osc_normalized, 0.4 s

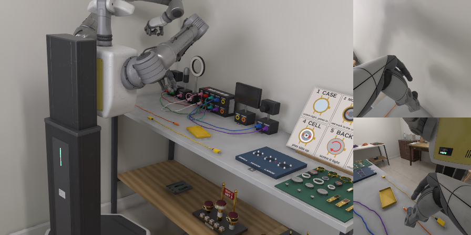R 464 -48 160, 16 -56 -81, -96 -28 0, 10, tips 17 32 122, 18 70 124, 7 47 81, -11 43 71. L 649 281 395, 40 41 -82, 72 -70 0, 16, tips 16 -28 123, 18 -74 124, 7 -47 80, -11 -43 71. Base. Camera -983 -1263 655, 73 60 -32, 65 -76 6

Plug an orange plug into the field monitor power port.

[-0.002, -0.015, 0.000, 0.000, 0.000, 0.000, 0.79, 0.000, 0.000, 0.000, 0.000, 0.000, 0.000, 0.000, 0.000, 0.000, 0.000, 0.000, 0.000, 0.000, -0.019, 0.006, 0.000, 0.000, 0.000, 0.69, 0.000, 0.000, 0.000, 0.000, 0.000, 0.000, 0.000, 0.000, 0.000, 0.000, 0.000, 0.000, -0.058, -0.205, -0.273]
